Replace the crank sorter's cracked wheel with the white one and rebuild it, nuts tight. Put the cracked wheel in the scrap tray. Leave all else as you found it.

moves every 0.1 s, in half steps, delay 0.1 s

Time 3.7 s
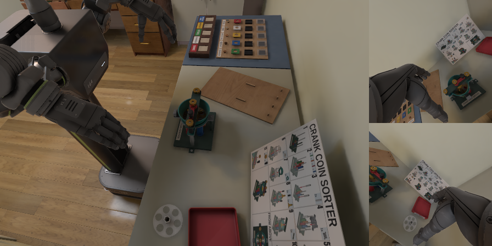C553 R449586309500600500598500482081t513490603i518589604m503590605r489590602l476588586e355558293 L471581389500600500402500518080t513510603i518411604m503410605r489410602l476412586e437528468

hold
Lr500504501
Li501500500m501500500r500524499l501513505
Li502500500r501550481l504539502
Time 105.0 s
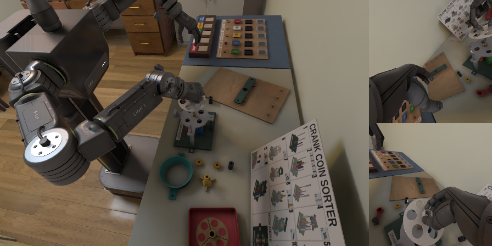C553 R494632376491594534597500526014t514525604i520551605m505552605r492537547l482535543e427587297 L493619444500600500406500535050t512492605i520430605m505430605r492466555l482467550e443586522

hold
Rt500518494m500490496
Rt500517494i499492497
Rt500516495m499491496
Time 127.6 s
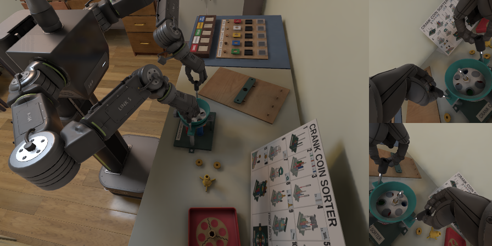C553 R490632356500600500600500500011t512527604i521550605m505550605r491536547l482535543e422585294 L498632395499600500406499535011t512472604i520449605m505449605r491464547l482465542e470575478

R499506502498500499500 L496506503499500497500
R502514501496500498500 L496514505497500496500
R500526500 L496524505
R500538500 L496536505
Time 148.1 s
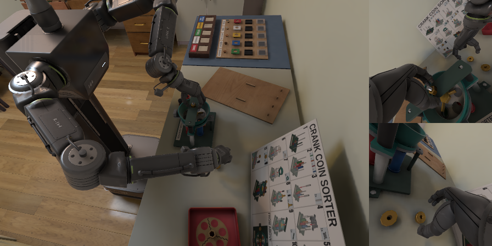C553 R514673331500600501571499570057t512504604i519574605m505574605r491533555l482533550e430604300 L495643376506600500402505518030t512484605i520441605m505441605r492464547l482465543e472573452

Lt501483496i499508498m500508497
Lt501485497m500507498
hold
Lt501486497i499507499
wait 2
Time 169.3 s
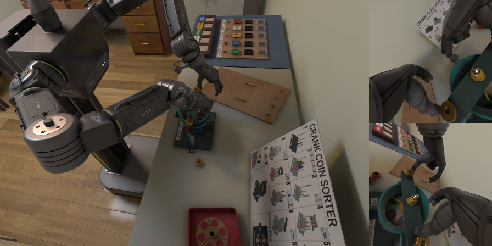C553 R502643365499600500583501555057t516505604i520574605m506574605r491534555l482533549e430580301 L511643392500600499409500541057t507495604i520426605m506426606r492466555l482467550e469566467

R490498451t495501500 L454500476t508499501
R466498460 L445500499t507503500
R452500480t497496500 L451500524
R448500502t500494500 L469500543t501507499
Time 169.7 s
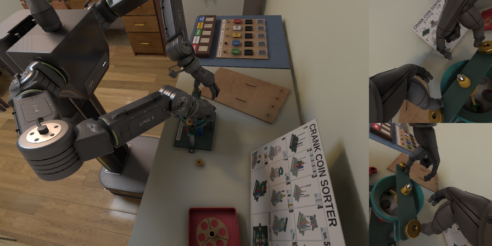C553 R499643357500600500583500555053t509509604i520574605m506574605r491534556l482533550e425580297 L504643389500600499409500541052t518491605i520426605m506426606r492466555l482467550e469565466

R460500528t502493500 L497498549t498507499
R479500545t505495500 L522500543t496506499
R505500551t507498500 L540500523t493503500
R525500545 L547500502t492499500e504506486
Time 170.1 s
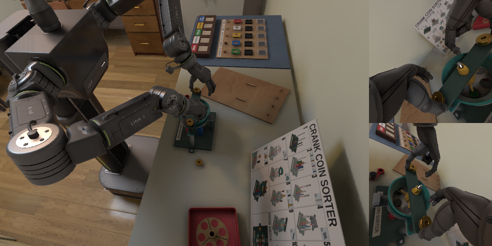C553 R495643362500600500583500555063t510499604i520574605m506574605r491534556l482533550e425580297 L505643395500600499409500541064t518503604i520426605m506426606r492466555l482467550e469565472

R544500525t505504501 L543500478t493495500
R548500501t501505501 L530500459t498492500
R536500475t499506500 L501500452t501493501
R516498457t496505500e491504491 L474498457t504495501
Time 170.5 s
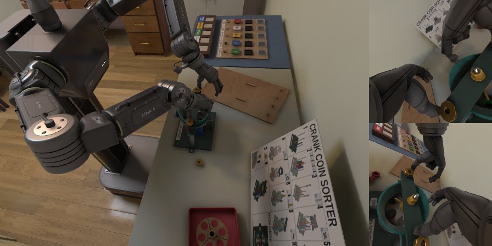C553 R502643364499600500583501555058t518504605i520574605m506574605r491534556l482533550e430581301 L511643391500600499409500541058t506496604i520426605m506426606r492466555l482467550e469566467

R489498453t494502500e476500480 L453498478t506497501
R468498459t494499500 L445498501t507502500
R452500480t495494500 L451500524t506507500
R446500501t498491500 L467500542t503512500
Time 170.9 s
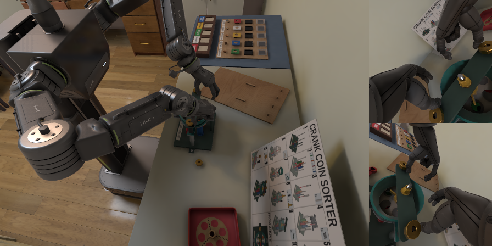C553 R500643357500600500583500555051t510511605i520574605m506574605r491534556l482533550e425580297 L504643389500600499409500541048t517486604i520426605m506426606r492466555l482467550e469565466

R456500528t501491499 L495500548t498513500e495496535
R476498546t504494499 L521500545t495510500
R505500551t506497500 L541500526t494506499
R528500544t506501501 L550502501t493501500
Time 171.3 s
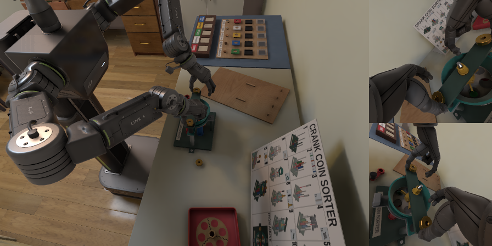C553 R494643362500600500583500555063t511499604i520574605m506574605r491534556l482533550e425580297 L505643395500600499409501541065t516503604i520426605m506426606r492466555l482467550e468564471

R543500522 L542500476t495496500
R547500500t501505500 L526500459t498494500
R536500475t498507500 L497498454t502492501
R519498456t495506500 L472498456t505494501e502496463
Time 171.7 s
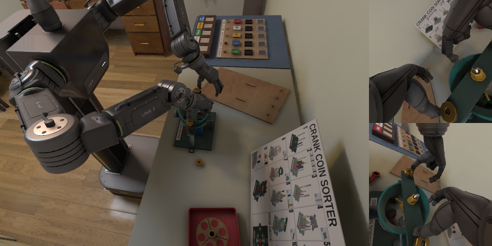C553 R502643365499600500583501555059t518503604i520574605m506574605r491534556l482533550e430580301 L511643392500600499409500541059t505498603i520426605m506426606r492466555l482467550e470566467

R499498445t493503500 L452498466t508496501e497490472
R480498444t494500500 L441498479t510501501
R452498466t495497500e463496471 L441500517t508506500
R430498494t498496500 L454500551t504508500
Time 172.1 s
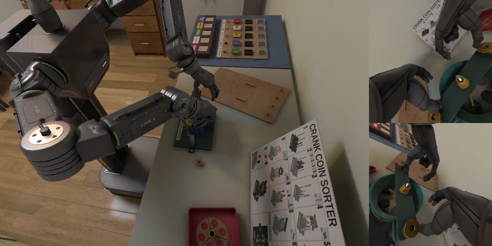C553 R500643356500600500583500555055t511507604i520574605m506574605r491534556l482533550e425581297 L504643387500600499409500541054t514493605i520426605m506426606r492466555l482467550e469564464

R439498511t501497500 L471500557t500504500
L485500542t498501500
R484500506
Lt498500500
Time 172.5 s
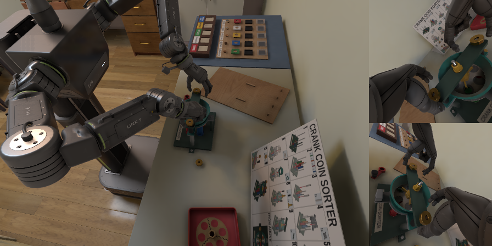C553 R493643358500600500583500555058t512504604i520574605m506574605r491534556l482533550e421580294 L500643395500600499409501541057t514496604i520426605m506426606r492466555l482467550e468563471

hold
hold
hold
hold
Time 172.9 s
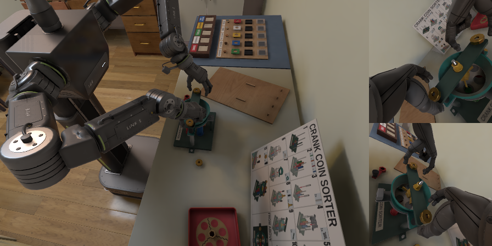C553 R493643357500600500583500555058t512504604i520574605m506574605r491534556l482533550e421580294 L500643394500600499409500541058t513496604i520426605m506426606r492466555l482467550e468563471

R505498509
R511498514
R511498529
R510500540
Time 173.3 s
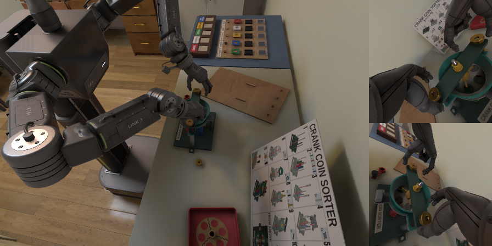C553 R494643359500600500583500555058t512504604i520574605m506574605r491534556l482533550e423580295 L500643394500600499409500541058t513496604i520426605m506426606r492466555l482467550e468563471

R516500545
R529498542t501503501
R542498524t500506501
R550498506
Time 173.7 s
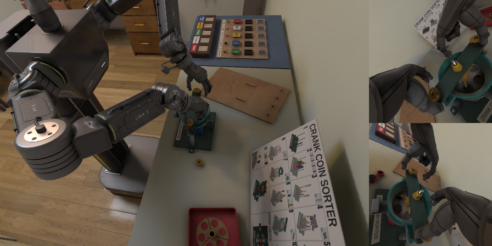C553 R497643365499600500583501555063t516499604i520574605m506574605r491534556l482533550e428580299 L500643394500600499409501541058t513496604i520426605m506426606r492466555l482467550e468563471

R548500492t496508500
R538500480t493506500
R509500458t496502500e488506488
R477498441t499498500e461502466
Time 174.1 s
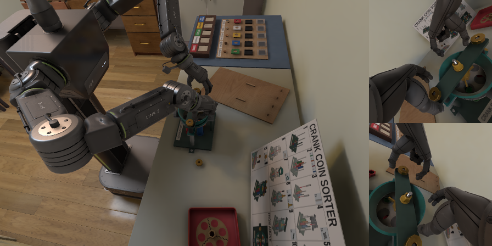C553 R504644362499600500583501555055t512507605i520574605m506574605r491534556l482533550e430581301 L500643394500600499409500541058t513496604i520426605m506426606r492466555l482467550e468563471

R442496453t501497500e447494458
R421498481e448498460
R433498502e465496475
hold
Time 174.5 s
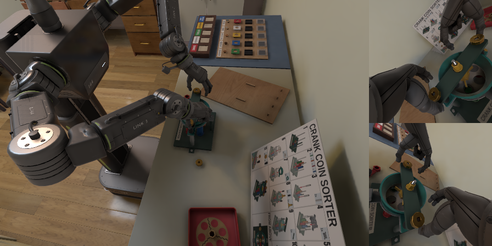C553 R495643357500600500583500555058t512504605i520574605m506574605r491534556l482533550e422581294 L500643394500600499409500541058t513496604i520426605m506426606r492466555l482467550e468563471

hold
hold
hold
hold
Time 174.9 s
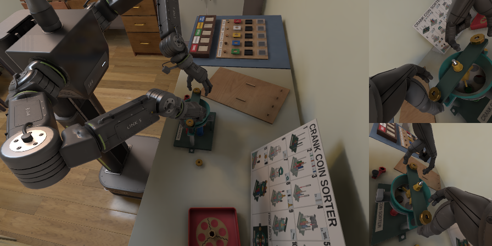C553 R493643357500600500583500555058t513504605i520574605m506574605r491534556l482533550e421580294 L500643394500600499409500541058t513496604i520426605m506426606r492466555l482467550e468563471

hold
R494498499t500504500i500495500m500494500 L494498504t500494500i500505500m500506500
R488498497t500510500i500489500m500489500 L490500507t500488500i500511500m500511500
R486498493t500511500i500488500m500488500 L485500508t500488500i500512500m500512500
R486498493500496500500t500510500i500488500m500488500 L485498508500498500500t500489500i500512500m500513500
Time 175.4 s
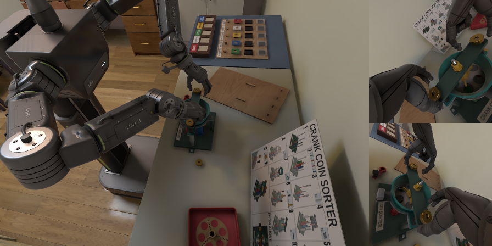C553 R492643357500600500583500555044t513510605i520567605m506567606r491534556l482533550e420580293 L499643395500600499409500541042t513488605i520434606m506434606r492466555l482467550e468563471

R489498495500476500500t500510500i500489500m500489500 L489498506500480500500t500490500i500511500m500506500
R492500498500450500500t500510500i500494500m500494500 L494498504500458500500t500492500i500506500m500506500e502496468
R496500500500418500500t500503499m500497499 L495500502500430500500t500497500i500504500
R497500501500394500500t501510497i499493498m499493497r500500498l501500499 L497500501500410500500t501496499i499505499m499504499
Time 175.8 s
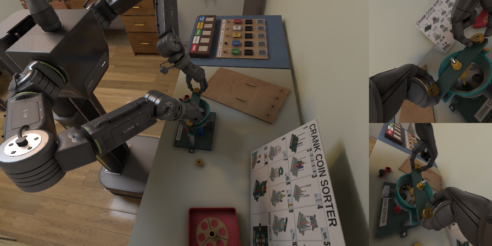C553 R491643356499600500574501567023t513521605i520557606m506557606r491534556l482533550e420583292 L498643396500600499405500530023t512479605i520443606m506443606r492466555l482467550e468563468

R497500501500376500500t502520493i498488496m499488495l501500498 L497500501500396500500t502484495i498510497m499509496r500500498l501500498e503502413
R497498501503370499500t502526489i498484494m499485493r500500497 L496500500502392501500t503474490i498515495m499513494e497496402
R496498503503380499500l501500498 L496498500502400501500t503476491i498513495m500511495r500500497l501500498e486482398
R496496503504400500500t501526489i497483494m500484493r500500498l501500498 L496498500502418501500t503476491i498515495m500512495l501500498e479474408
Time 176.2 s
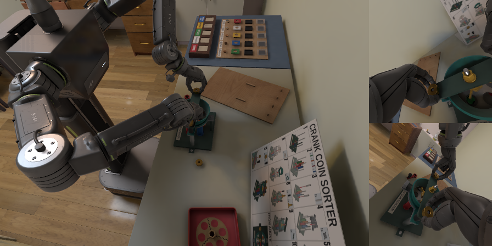C553 R491643356499600498520502598019t514524604i521555605m504555605r491534553l482533548e427590297 L498643396500600499403499476019t512477604i521445605m505446605r492466554l482467549e468562455

R496496503503436499500m501484494r500500498 L497498501501448498500t504477492m500511496r500500498
R496496503503470499500t502525490i497484495m501485494r500500498l500500498 L497498501501476498500t504478493i497513496r500500498l500500498
R496498503500494500500t501524491i498485495m500486494r500500498l500500498 L497498501500496500500t504481494i497512497m499510497r500500498l500500498
R496498503500508500500t501521492i498487496m499487495r500500498 L497498501500508500500t504483495i498510497m499509497r500500498l500500498
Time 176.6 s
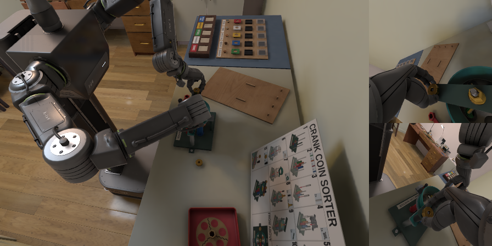C553 R491643356500600500486499599019t513523604i520554605m505555605r492533551l482533546e431592300 L498643396500600499413500450019t511477604i520446605m506446605r492466551l482467546e465559447

R497498501498530499500t501518494i498490497m500489496r500501498l500501498 L497498501500530500500t503491498i499507498m499505498r500500498l500500498
R497498501498556499500t501515496i498491498m501491497r500501498 L497498501500556500500r500499498l500499498
R497498501498588499500t502513496i498492498m501492497e453476463 L497498501500588500500t502492498m500504498e515514582
R497498501500612500500t502512497i498493498m500492497r500501499l500501499 L497498501500614500500i499507498m501503499r500499499
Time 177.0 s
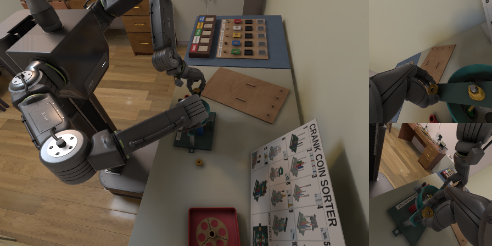C553 R491643356500600499503501600020t511522604i521554606m505555605r492534548l482534543e427590297 L498643396500600500406500466020t513478604i520445606m505446605r492466549l482466544e466558453

R498498499501628498500t502511498m500493498r500501499 L496500500498628499500t501492498r500499499l500499500
R497498501501632498500i498493498 L496498500498632499500t502488497i499509497m500505498
R496498500504632497500t502512497m499492497r500501499l500501500 L496498500498632499500t502483495i498511497m499508497r499499499e503542616
R496498500504632497500t501511497e493468501 L496500500500632500500t502481494i498513496m499509496e502550605
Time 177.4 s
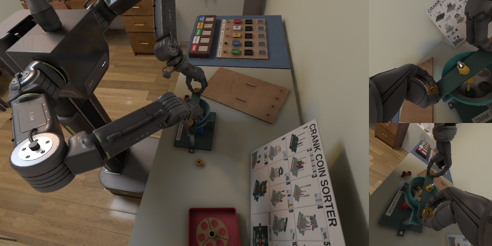C553 R491643356499600498564503577021t513522604i520555606m506556606r492535547l482535543e420582293 L498643396499600500405499531020t513478604i520444606m505445605r492465548l482465543e467562471

R496498500504628497500 L495500502498628499500t502481494i498514496m500510496r500499499l500500499e503556588
R497498501502622496500t501512496i498491497m500491497 L496498500496622498500e503554563
R497498501500620496500t501514496i498490497m500490497 L496498500496618498500
R497498501500618496500t501516495i498489496m500490496e560486550 L496498500496616498500t503483495
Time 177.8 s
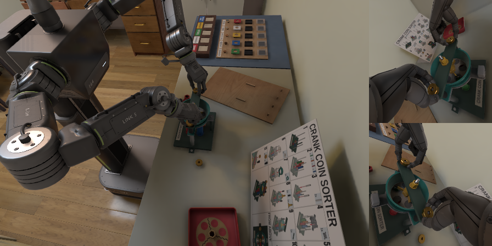C553 R491643356498600500598502520020t513523604i520555606m505555605r492536547l482535543e422580295 L498643396499600501446499584020t512477604i520444606m505445605r492464547l482465543e468570482

R496498503499622497500t501519494i498487496m500489496e573462571 L496498500496620500500t503484495i498513496m500509497
R496498503499626497500e579426601 L496498500497626501500t503485496i498511497
R497498501498630499500t502520493m500488495e578402627 L495498502496630503500t503486496m500507498
R496498500496620498500t502519494e565398634 L495498502495622502500t502487497i498510497
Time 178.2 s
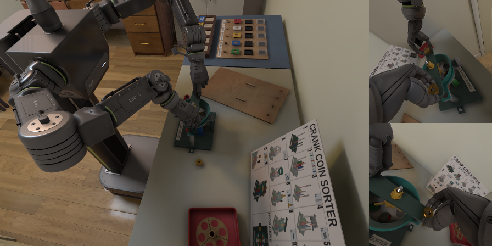C553 R491644356499600501590502456020t512523604i520555605m504555605r492536547l482535543e433571307 L498643396501600502507498600020t513478604i520445606m506445605r492464547l482465542e471585483

R496496500496604498500t503518494i498488496e551414628 L493498501495604502500t501488497m500506498
R496496500496572498500t502517495m500489496 L495498502496570503500t501489497i499509497
Rt502516495i498489496m500490496 Lm500505498
L495498502500516500500t502490497
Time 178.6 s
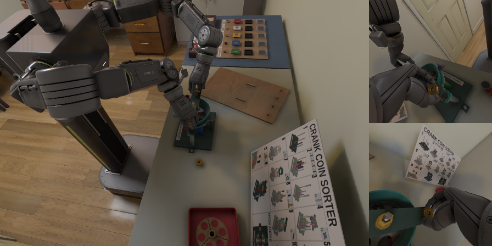C553 R491643356500600501556501417020t512523604i520555605m504555605r492536547l482535543e439561323 L498643396500600499556501583020t512478604i520445606m506445606r492464547l482465542e474591475

Rt502515496i498490497 Lt503487496i498510497m499507497
Lt503483495i498511497m499508497
Lt504479494i498513496m499509496
Lt504477493i498514496m500510496
